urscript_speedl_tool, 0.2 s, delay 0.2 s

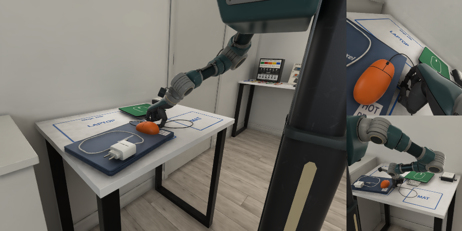R -63 276 689, -4 100 -6, -83 0 55, 3, tips 19 35 106, 19 61 108, 6 45 62, -10 43 56, -22 42 51. Base. Camera 1027, 1 30 95, 100 -5 0

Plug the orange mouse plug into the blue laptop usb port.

speedl(in_tool([0.007, 0.000, 0.001, 0.00, 0.00, 0.00]), a=5)
rq_move(255)
set_thumb([0.000, 0.000, 0.000])
set_index([0.000, 0.000, 0.000])
set_middle([0.000, 0.000, 0.000])
set_ring([0.000, 0.000, 0.000])
set_little([0.000, 0.000, 0.000])
set_base([0.000, 0.000, 0.00])
